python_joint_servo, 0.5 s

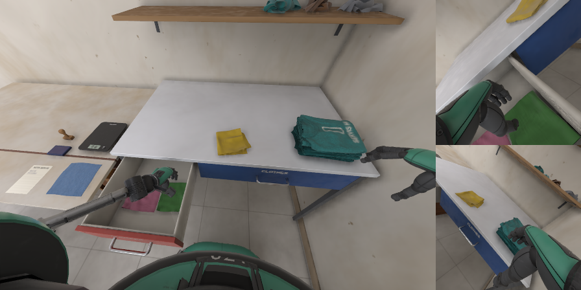R joints 94 125 -99 131 103 -38 -22, 335 -401 1003, 15 11 -98, 93 33 18, 88, tips 15 -5 125, 21 99 125, 4 98 125, -13 99 122, -28 99 105. L joints -2 61 -38 114 8 -40 57, 380 250 736, 4 -2 -100, -99 12 -4, 43, tips 15 -18 125, 21 -75 126, 4 -75 125, -13 -76 122, -27 -78 109. Torso joints 301. Base. Head 6 46. Camera 109 8 1353, 64 7 -76, 10 -99 -1
right.servo_j([1.640, 2.177, -1.729, 2.285, 1.798, -0.671, -0.389])
right.gripper.move(0.088)
right.move_thumb(0.015, -0.005, 0.125)
right.move_index(0.021, 0.099, 0.125)
right.move_middle(0.004, 0.098, 0.125)
right.move_ring(-0.013, 0.099, 0.122)
right.move_little(-0.028, 0.099, 0.105)
left.servo_j([-0.030, 1.068, -0.659, 1.996, 0.143, -0.699, 0.995])
left.gripper.move(0.043)
left.move_thumb(0.015, -0.018, 0.125)
left.move_index(0.021, -0.075, 0.126)
left.move_middle(0.004, -0.075, 0.125)
left.move_ring(-0.013, -0.076, 0.122)
left.move_little(-0.027, -0.078, 0.109)
torso.move(0.301)
base.move(0.000, 0.000, 0.000)
head.move(0.101, 0.799)

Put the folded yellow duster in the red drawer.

right.servo_j([1.639, 2.176, -1.729, 2.284, 1.798, -0.671, -0.388])
right.move_middle(0.004, 0.099, 0.125)
right.move_little(-0.027, 0.099, 0.105)
left.servo_j([0.078, 1.365, -0.659, 2.226, 0.509, -0.599, 0.733])
left.gripper.move(0.046)
left.move_thumb(0.015, -0.016, 0.125)
left.move_index(0.021, -0.077, 0.126)
left.move_middle(0.004, -0.077, 0.125)
left.move_ring(-0.013, -0.077, 0.122)
left.move_little(-0.027, -0.080, 0.109)
